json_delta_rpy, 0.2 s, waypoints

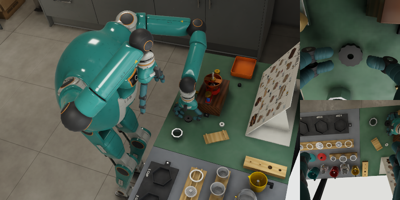R 375 -206 471, 1 0 -100, 0 100 0, 126, tips 0 -75 146, 12 74 147, -12 74 147. L 395 61 13, -3 0 -100, 100 1 -3, 47, tips 0 33 130, 12 -31 131, -12 -32 131. Base. Camera 789 -893 1352, -35 56 -75, 91 40 -12

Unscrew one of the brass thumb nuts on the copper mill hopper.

{"right": {"position": {"x": -0.7, "y": 0.0, "z": -0.7}, "rotation": {"roll": -0.2, "pitch": 0.3, "yaw": 0.1}}, "left": {"position": {"x": 5.2, "y": 13.2, "z": 80.0}, "rotation": {"roll": 0.1, "pitch": 0.0, "yaw": 0.9}, "grip": 0.38, "thumb": {"thumb_x": 0.0, "thumb_y": 0.5, "thumb_z": 0.1}, "index": {"index_x": 0.0, "index_y": 0.4, "index_z": -0.1}, "middle": {"middle_x": 0.0, "middle_y": -0.6, "middle_z": 0.0}}, "base": {"forward": -0.1, "left": -0.2, "turn_left": 0.0}}
